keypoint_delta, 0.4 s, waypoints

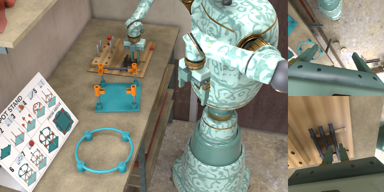R -88 1170 1643, 0 100 0, 97 0 -23, 21. L 141 848 978, 0 100 0, 57 0 -82, 110. Base. Camera 1228, -2 66 75, 100 4 0

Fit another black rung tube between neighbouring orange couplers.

R497534498501500499501499500 L500500500 B500500500
